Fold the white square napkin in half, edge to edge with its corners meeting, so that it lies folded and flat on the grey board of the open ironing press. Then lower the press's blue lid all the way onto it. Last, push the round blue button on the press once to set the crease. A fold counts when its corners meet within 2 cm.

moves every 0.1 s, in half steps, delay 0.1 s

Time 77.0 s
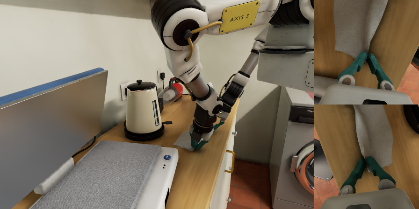C519 R550597448444579475423461550002e622490456 L530597416487594531581529448001e509491354

hold
hold
hold
hold
hold
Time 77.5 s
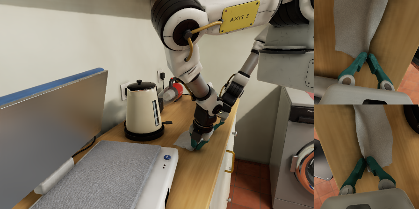C519 R550597448444579475423461550002e622490456 L530597416487594531581529448001e509491354

hold
hold
R504498499499500496520 L504498499499500496521
R506496498495500491500 L504496499495500493500
R503494497494500489500 L504494499495502491500
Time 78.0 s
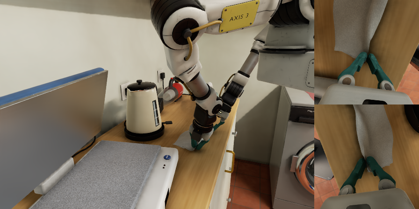C519 R550597447446580474422463550002e621489455 L530597416488595530581527448001e508490355

R505494496495500491500 L503494497495502491500
R514496491495500493500 L512496492
R526500484496500495500 L522498486501500502500
R533500480496500495500 L530500483502498506500
R534498477498500494505 L530498483504500505505e510524469
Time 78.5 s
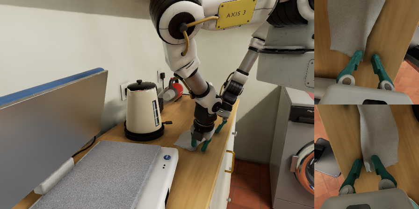C519 R553596446451582470420471552022e617486453 L532597414492596528582522447022e508488357

R531484480499500496500 L526484484503500503500e512514457
R524468485497500497512e520470514 L521468486503498503508e514502455
R515456495 L513456495503488501500e506484470
R504452505500500500507 L502452506503476497500e499470492
R496454514 L492456513506460494500e495468504
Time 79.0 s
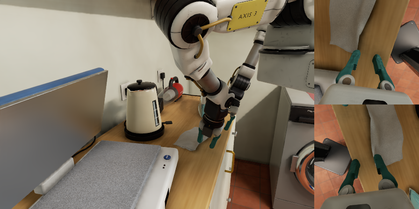C519 R560591442454583469419474553034e622479456 L538591411489595530583526451030e510490347

R492462518500498500508 L486462520510448492500e502490495
R490466519 L482466521511442490500e506500487
R492466520500500500507 L482468521511440490500e497488503
R494470519 L484476521509438490500e489484523
R496478518500500500505 L485484522510440492500e487486534
